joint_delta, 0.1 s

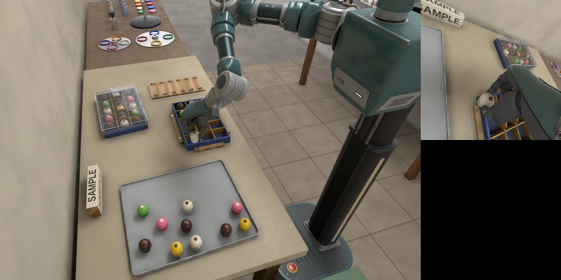R joints 90 44 -112 121 -136 89 -60, 499 -149 948, 3 -1 -100, 81 -58 3, 14, tips 15 27 124, 15 66 125, 7 44 65, -10 41 58, -22 41 52. Torso joints 751. Base. Camera 653 523 1559, -22 -70 -68, -96 29 0

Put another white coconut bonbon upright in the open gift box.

R508588488509487475471486t501507498i501493498m500500500r500499501l501499501 B500500500
